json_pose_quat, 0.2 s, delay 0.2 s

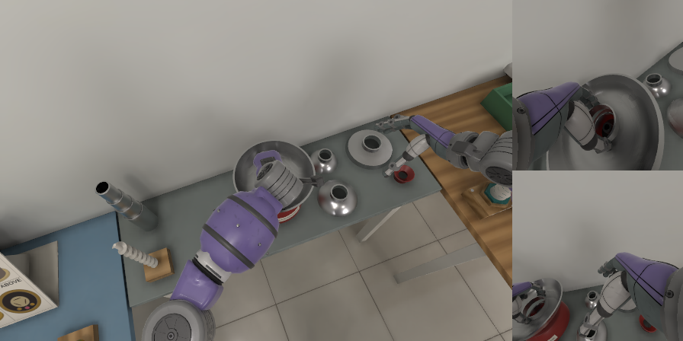R 670 -149 268, 14 63 -76, 98 -22 0, 96, tips 15 -12 123, 21 106 124, 4 106 125, -13 107 122. L 705 92 141, 0 0 -100, -100 -7 0, 68, tips 15 -6 124, 24 -89 125, 6 -89 125, -10 -42 56. Base. Camera 377 139 825, 47 -1 -88, -16 -98 -8
{"right": {"position": [0.670, -0.149, 0.268], "rotation": [0.217, -0.734, -0.585, -0.268], "gripper": 0.096, "thumb": [0.015, -0.012, 0.123], "index": [0.021, 0.106, 0.124], "middle": [0.004, 0.106, 0.125], "ring": [-0.013, 0.107, 0.122]}, "left": {"position": [0.705, 0.092, 0.141], "rotation": [0.001, -0.732, 0.681, -0.002], "gripper": 0.068, "thumb": [0.015, -0.006, 0.124], "index": [0.024, -0.089, 0.125], "middle": [0.006, -0.089, 0.125], "ring": [-0.010, -0.042, 0.056]}, "base": [0.000, 0.000, 0.000]}

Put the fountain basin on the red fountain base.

{"right": {"position": [0.669, -0.149, 0.268]}, "left": {"position": [0.703, 0.092, 0.122], "gripper": 0.053, "thumb": [0.017, -0.043, 0.118], "index": [0.023, -0.070, 0.124], "middle": [0.006, -0.069, 0.121]}}
